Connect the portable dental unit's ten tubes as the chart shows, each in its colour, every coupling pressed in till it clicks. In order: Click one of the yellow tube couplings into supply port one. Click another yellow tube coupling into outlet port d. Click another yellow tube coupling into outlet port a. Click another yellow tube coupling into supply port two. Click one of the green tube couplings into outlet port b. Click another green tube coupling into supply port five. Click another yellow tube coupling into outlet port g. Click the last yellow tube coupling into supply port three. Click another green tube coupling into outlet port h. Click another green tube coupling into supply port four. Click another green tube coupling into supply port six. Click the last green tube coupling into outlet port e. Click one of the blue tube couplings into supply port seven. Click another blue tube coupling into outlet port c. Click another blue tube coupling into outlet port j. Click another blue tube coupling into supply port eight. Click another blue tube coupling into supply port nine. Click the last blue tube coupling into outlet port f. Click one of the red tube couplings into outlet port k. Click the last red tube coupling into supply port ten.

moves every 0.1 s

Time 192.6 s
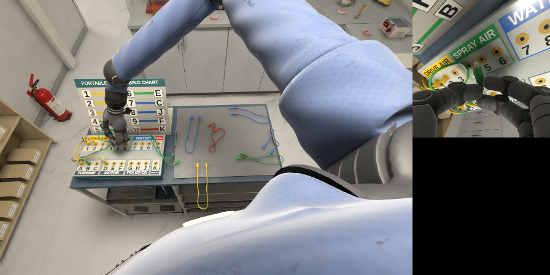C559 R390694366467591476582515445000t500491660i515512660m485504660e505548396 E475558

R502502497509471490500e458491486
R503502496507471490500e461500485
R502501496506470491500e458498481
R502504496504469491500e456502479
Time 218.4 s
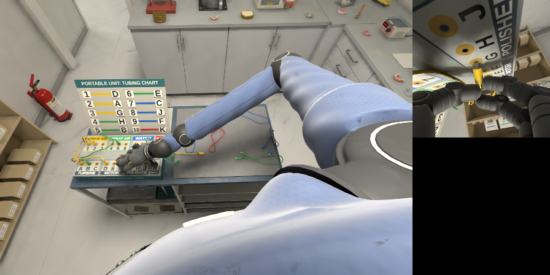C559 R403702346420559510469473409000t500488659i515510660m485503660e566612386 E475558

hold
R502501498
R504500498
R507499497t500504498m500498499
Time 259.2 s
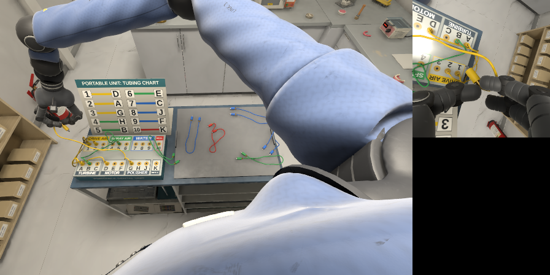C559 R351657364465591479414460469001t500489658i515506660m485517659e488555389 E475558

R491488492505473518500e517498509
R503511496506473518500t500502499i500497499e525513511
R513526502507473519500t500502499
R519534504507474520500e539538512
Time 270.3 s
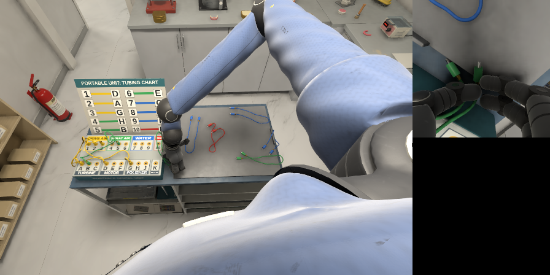C559 R456719348487599496558504419000t500489659i515506661m485508660e544574400 E475558

R499495499t500505500m500495500
R500492498t500505499
R500488498t500502499i500498499m500499499
R499484499t500505496i500494496m500495497
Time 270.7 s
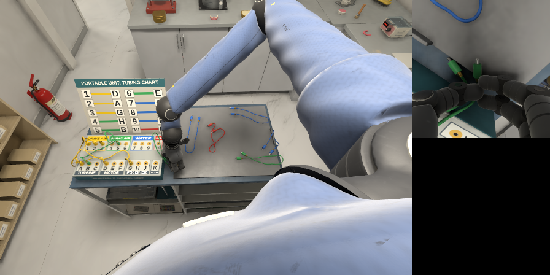C559 R456716348487599496558504419000t500492660i515505661m485505661e545572401 E475558

R499481499t500509493i500491494m500492495
R500483499t500512492i500489493m500489494
R500487498
R499492499t500499500i500504500m500503500e501493501
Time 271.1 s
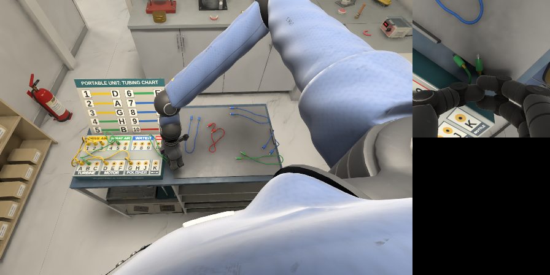C559 R456709348487599496558504419000t500494658i515503660m485503659e546567402 E475558

Rt500498501m500504501
Ri500504500
Rt500499500m500502500
R500499498t500500499
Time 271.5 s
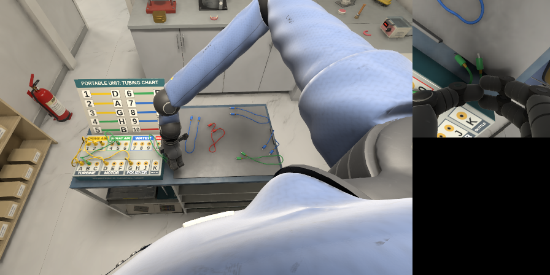C559 R456709348487599496558504419000t500492658i515507660m485507660e545566402 E475558

R499499497501500499500t500497500i500503500m500504500
R496499497501500498500t500488501i500512501m500512501
R494499496501500497500t500481501i500519500m500519500
R494499495501500496500t500482501i500518500m500517500
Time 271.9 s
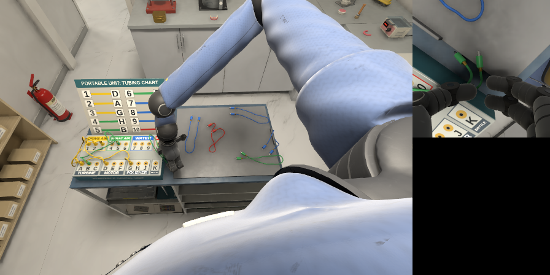C559 R454709347490599497559503419019t500479659i515520660m485520660e540566401 E475558

R493498494501500496500
R493498494502500496500i500505500m500505500
R494499494502500496500
R494499494501500495500t500500499
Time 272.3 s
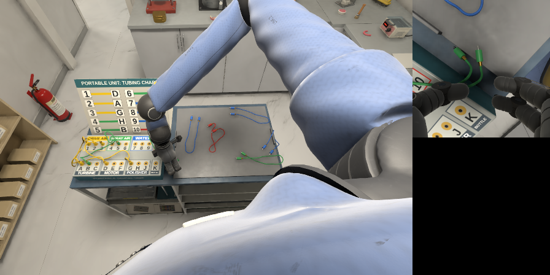C559 R452709345496600499559501419034t500471659i515527660m485527660e531566401 E475558

R494498495501500496500
R495499496501500497500
R497499497501500498500
hold
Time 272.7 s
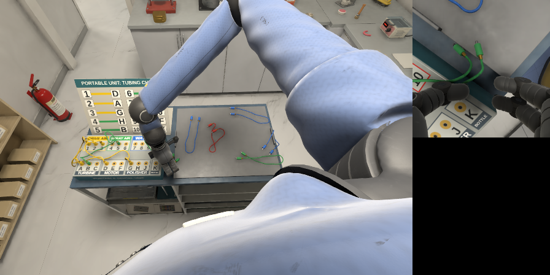C559 R450708344500600500559500419034t500471658i515527660m485527660e524565400 E475558

hold
hold
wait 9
R500499500t500499500i500501500m500501500
R506498505500504500500t500497500i500503500m500503500
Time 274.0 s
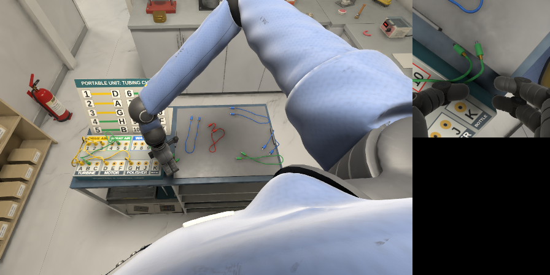C559 R451708344500600500559500419034t500471658i515527660m485527660e524565400 E475558

R511498510500510500500
R512498511500520500500e521499503
R510498509500528500500
R509498508500531499500
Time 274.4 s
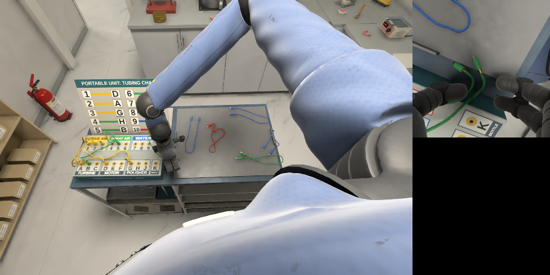C559 R455708349499600500533500406039t500468658i515530660m485530660e532566401 E475558

R509498507500531499500
R510498509501524500500
R510499509501516500500
R506504505500508500500
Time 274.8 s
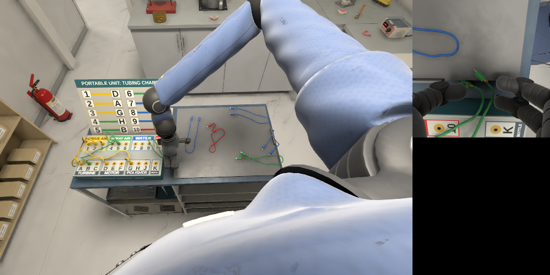C559 R460708353500600500496500400040t500468658i515530660m485530660e541568401 E475558

R501509501
R500514499e499507499
R500517499
R499517499
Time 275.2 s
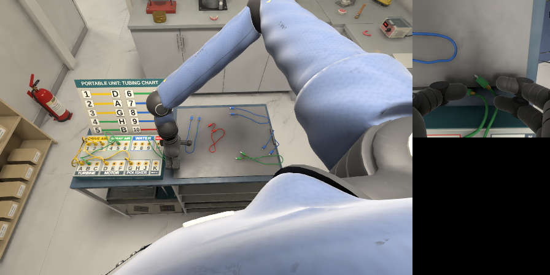C559 R460714354500600500494500400040t500468658i515530660m485530660e540572401 E475558

R499515498
R500512498
R500509498
R500505499
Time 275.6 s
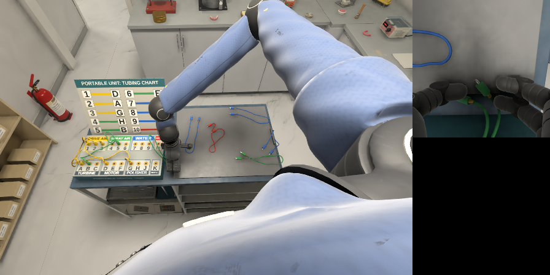C559 R460720353500600500495500400039t500468658i515530660m485530660e540576400 E475558

R500503499
hold
hold
R499499499
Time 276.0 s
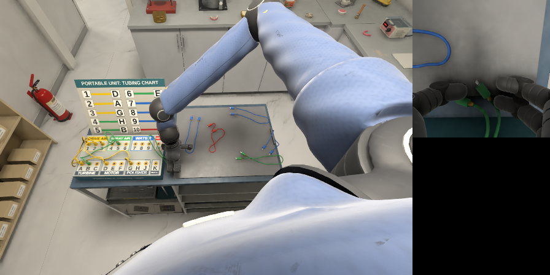C559 R460721354500600500495500400039t500468658i515530660m485530660e540577400 E475558

hold
Rt500504500i500497500m500497500
Rt500507500i500495500m500495500
Ri500495500m500495500
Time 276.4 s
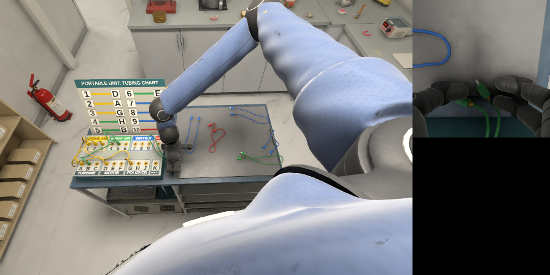C559 R460721354500600500495500400034t500471658i515528660m485528660e540577400 E475558

Ri500495500m500495500
Ri500495500m500495500
Rt500501500i500495500m500495500
Rt500502500i500495500m500495500
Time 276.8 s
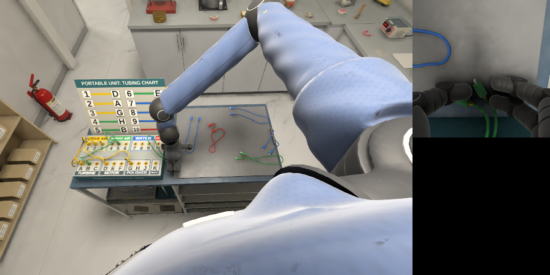C559 R460721354500600500495500400025t500475658i515522660m485522660e540577400 E475558

Rt500503500i500495500m500495500
Rt500503500i500495500m500495500
Rt500504500i500495500m500495500
Rt500504500i500495500m500494500
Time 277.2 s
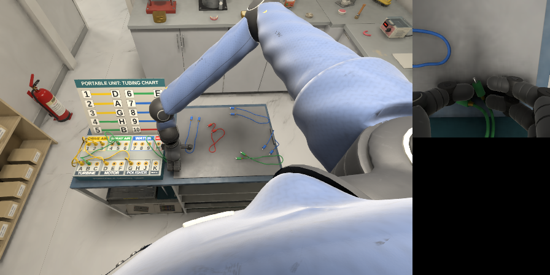C559 R460721354500600500495500400016t500479659i515517660m485517660e540577400 E475558

Rt500504500i500495500m500494500
Rt500504500i500495500m500494500
Rt500504500i500495500m500494499
Rt500504500i500495500m500494499
